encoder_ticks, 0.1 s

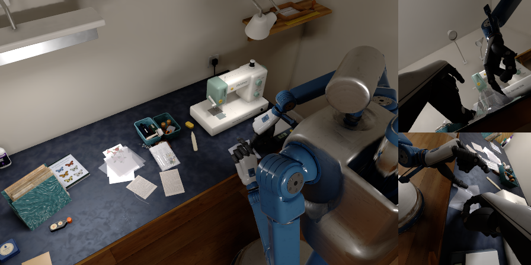R joints 76 59 -107 125 63 -48 7, 503 -203 34, -9 -21 -97, 41 88 -23, 0, tips 46 111 134, 41 156 172, 8 57 91, -14 53 84, -31 54 77. L joints -24 4 -30 104 16 41 -27, 519 -22 76, 97 -21 -15, -14 2 -99, 67, tips 21 -6 177, 21 -127 178, 9 -62 106, -14 -57 94, -30 -55 84. Torso joints 381. Camera -285 831 1328, 57 -42 -70, -57 -82 3
2915,2724,832,3472,2767,1505,2127,0,46,111,134,41,156,172,8,57,91,-14,53,84,-31,54,77,1771,2095,1711,3237,2228,2518,1739,67,21,-6,177,21,-127,178,9,-62,106,-14,-57,94,-30,-55,84,381

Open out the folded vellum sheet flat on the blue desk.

2917,2728,831,3471,2771,1504,2120,0,47,111,134,41,156,172,8,57,91,-14,54,83,-31,54,77,1773,2096,1710,3232,2227,2524,1741,71,22,-2,176,21,-127,178,9,-62,106,-14,-57,93,-30,-55,84,381
